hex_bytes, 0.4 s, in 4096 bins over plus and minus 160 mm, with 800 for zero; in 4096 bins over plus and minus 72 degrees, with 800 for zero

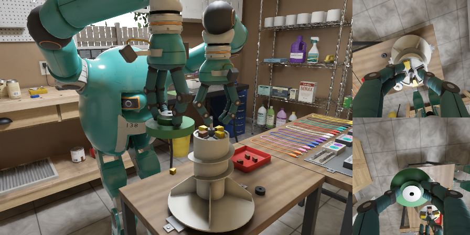R -19 125 432, 0 100 1, -56 -1 83, 39, tips 0 -29 145, 12 27 146, -12 29 146. L 96 177 568, 0 100 0, -97 0 -26, 25, tips 0 22 146, 12 -21 146, -12 -21 147. Base. Camera 459, -1 29 96, 100 3 0

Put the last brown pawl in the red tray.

800800800800800800CF480080080080080080080080080079790876C803800CF5CC8800800800800800800800800800800800800
